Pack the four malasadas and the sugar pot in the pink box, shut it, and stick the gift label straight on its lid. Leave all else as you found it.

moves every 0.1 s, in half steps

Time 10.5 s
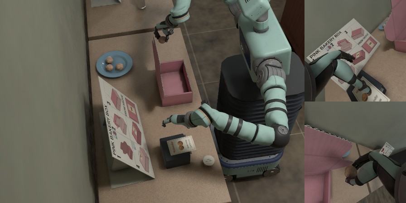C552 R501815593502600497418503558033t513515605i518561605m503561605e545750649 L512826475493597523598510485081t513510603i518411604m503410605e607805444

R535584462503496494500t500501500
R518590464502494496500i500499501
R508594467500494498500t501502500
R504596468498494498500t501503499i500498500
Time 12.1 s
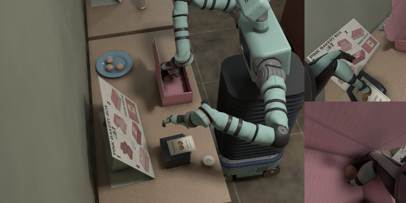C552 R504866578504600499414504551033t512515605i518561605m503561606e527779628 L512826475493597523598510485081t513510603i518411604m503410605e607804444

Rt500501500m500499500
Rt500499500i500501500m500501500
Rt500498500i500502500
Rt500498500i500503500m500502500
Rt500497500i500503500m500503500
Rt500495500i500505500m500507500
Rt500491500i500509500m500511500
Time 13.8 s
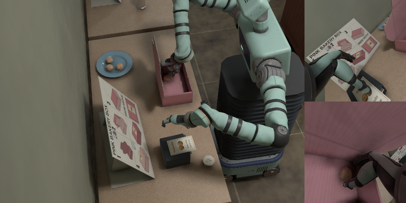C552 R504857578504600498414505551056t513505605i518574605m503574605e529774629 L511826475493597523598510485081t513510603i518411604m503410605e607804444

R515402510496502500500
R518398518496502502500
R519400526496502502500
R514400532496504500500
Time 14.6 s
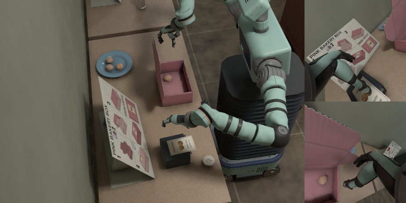C552 R504815590502599489416508554056t513505605i518574605m503574605e544751651 L512826475493597523598510485081t513510603i518411604m503410605e607804444

R434446544492502501500
R416472542490502501500
R407494537490500501500
R406514529492500501500
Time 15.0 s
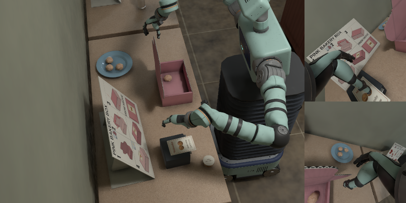C552 R485810598503598481416513553056t513505605i518574605m503574605e544755658 L511826475493597523598510485081t513510603i518411604m503410605e607805444

R407528519492500501500
R414544510492498501500
R421560505492498501500
R427570503492498501500
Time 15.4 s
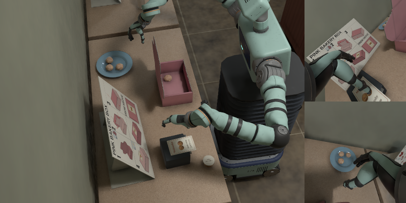C552 R466821600505597476416517552056t513505605i518574605m503574605e536765655 L512826475493597523598510485081t513510603i518411604m503410605e607804444

R429574502492498501500
R433576502492498501500
R437580503492496501500
R441582501492496503500
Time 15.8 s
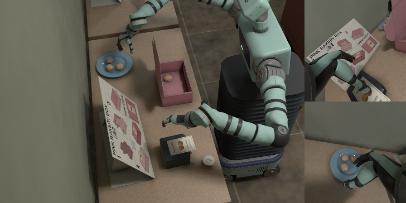C552 R451838600506595471415521548056t513505605i518574605m503574605e528779649 L511826475493597523598510485081t513510603i518411604m503410605e607804444

R445580502494498503500
R453570502494498503500
R467556504493498505500
R486532502
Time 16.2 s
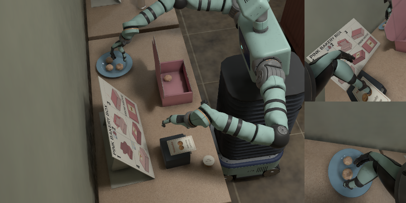C552 R441853601506594467414522546056t513505605i518574605m503574605e524794643 L511826475493597523598510485081t513510603i518411604m503410605e607804444

R498510502
hold
hold
R504498500
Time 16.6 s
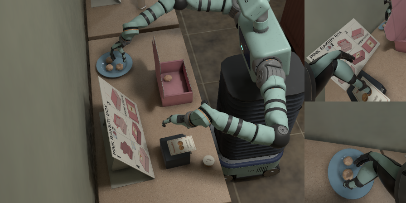C552 R441853601505594466414521546056t513505605i518574605m503574605e524795642 L512826475493597523598510485081t513510603i518411604m503410605e607804444

hold
R502512502
R502536504500498500500
R503550506
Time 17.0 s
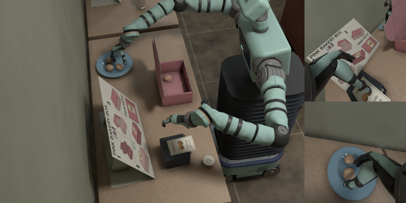C552 R441859601505594467413521546056t513505605i518574605m503574605e523797642 L512826475493597523598510485081t513510603i518411604m503410605e607804444

R501548506
R501534506
R503514504
hold
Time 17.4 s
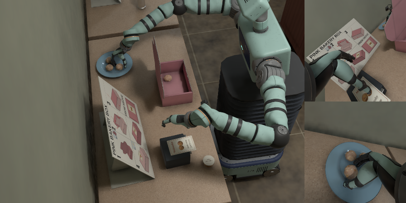C552 R440865602505594467413521546056t513505605i518574605m503574605e523802641 L511826475493597523598510485081t513510603i518411604m503410605e607804444

hold
hold
Rt500502499i500497500m500497500
Rt500507500i500491500m500492500
Rt500511500i500489500m500489500
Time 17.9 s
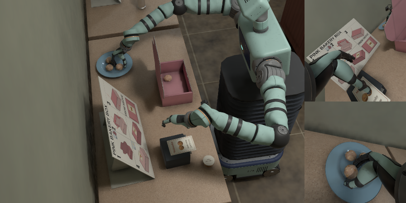C552 R440865602505594467413521546047t513509604i518568605m503569605e523802641 L511826475493597523598510485081t513510603i518411604m503410605e607804444

Rt500505500i500497500m500499500
Rt500501500i500499500m500499500
Rt500503500i500497500m500497500
Rt500502500i500497500m500498500
Rt500507499i500495499m500498500
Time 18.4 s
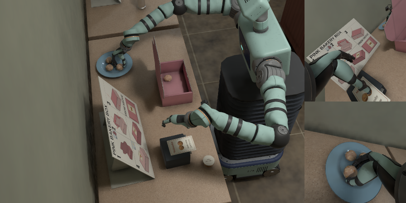C552 R440865602505594467413521546036t513514605i518563605m503564605e523802641 L512826475493597523598510485081t513510603i518411604m503410605e607804444

Rt499500500i500499500
Rt500504500i500498500m500499500
Rt501507499i500495500m500498500
Rt501511498i500493499m500497499
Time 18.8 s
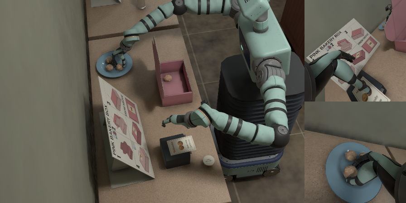C552 R440865602505594467413521546034t513516605i518562605m503563605e523802641 L512826475493597523598510485081t513510603i518411604m503410605e607804444

hold
Rt501510498i499492498m500496499
R504492500502500500500t501508499i499493499m500497500
R506464501502500502500t501507499i499494499
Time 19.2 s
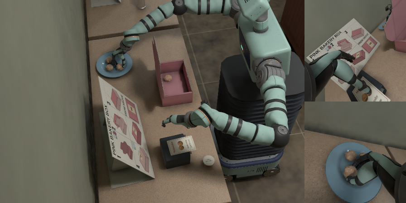C552 R440865601505594467413521546031t513518604i518561605m503561605e523802641 L511826475493597523598510485081t513510603i518411604m503410605e607804444

R510434503502502504500t500506499i500495499m500499500
R524412503502504502500t500504499i500497499
R540404501504502498500t500503500i500498500
R552404500504502497500t500502500m501500500
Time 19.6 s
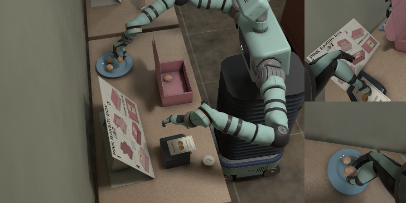C552 R445848601503595469414518548031t513518604i518561605m503561605e525788647 L512826475493597523598510485081t513510603i518411604m503410605e607804444

R560408501t500501500i500499500
R566412500502502496500
R570414500504502497500t501501500m499500500
R574418501504502497500
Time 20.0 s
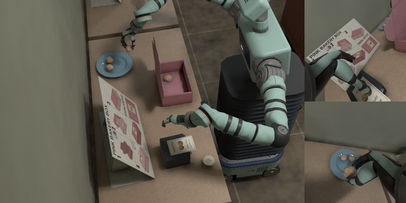C552 R459829601503596472415517550032t513517604i518561605m504562605e532773654 L511826475493597523598510485081t513510603i518411604m503410605e607804444

R579420499502502496500t501500500
R581424500502502496500t500501500i500501500
R585430498504502498500t499499500
R591442495504502498500
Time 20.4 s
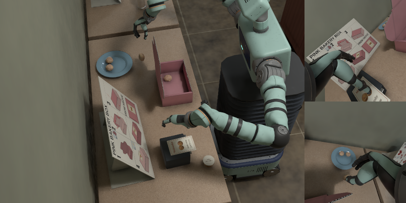C552 R476812600503596474416516552031t513518605i518561605m503562605e540761660 L512826475493597523598510485081t513510603i518411604m503410605e607804444

R596460491504502497500
R597490479507502495500
R593522467507502495500
R576546453507500495500
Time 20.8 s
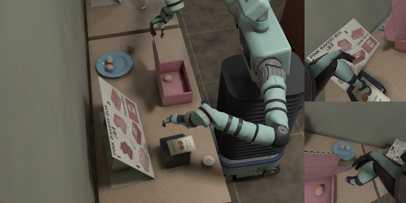C552 R497810596503597478417515554032t513517604i518561605m503562605e546754661 L512826475493597523598510485081t513510603i518411604m503410605e607804444

R559562445
R539574440504500497500
R525580441
R515584443500498500500
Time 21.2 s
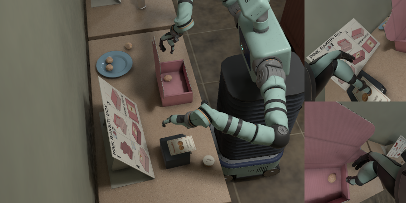C552 R506827582505598481417515554032t512517604i518561605m503562605e539758648 L511826475493597523598510485081t513510603i518411604m503410605e607804444

R508586447
R504586448
R502586450498498502500
R501582458
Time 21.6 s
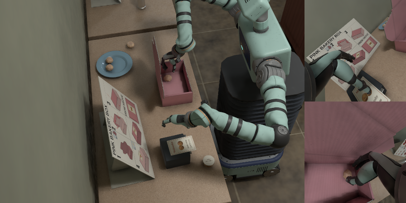C552 R507847570505598482417514553032t512517604i518561605m503562605e531769633 L512826475493597523598510485081t513510603i518411604m503410605e607804444

R500572466498498504500
R499558478
R499548492498498502500
R498540500
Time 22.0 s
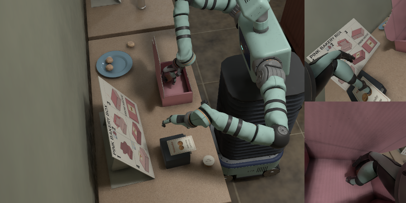C552 R506861564504598481416514552032t512517604i518561605m503562605e528778625 L512826475493597523598510485081t513510603i518411604m503410605e607804444

R498534502
R500518502
hold
R502498502
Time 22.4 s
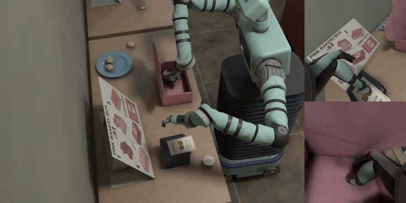C552 R506866564504598480416514552032t512517604i518561605m503562605e527782624 L512826475493597523598510485081t513510603i518411604m503410605e607804444

hold
Rt500497500i500503500m501503500
Rt500492500i500509500m501509500
Rt500489500i500512500m500512500
Ri500509500m500509500
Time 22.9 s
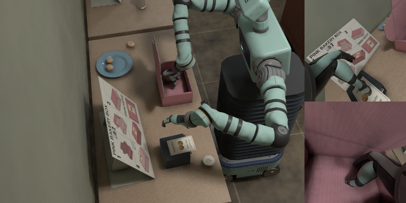C552 R506866564504598480416514552046t512510605i518569605m504569605e527782624 L512826475493597523598510485081t513510603i518411604m503410605e607804444

hold
hold
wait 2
R502492502
R502464502
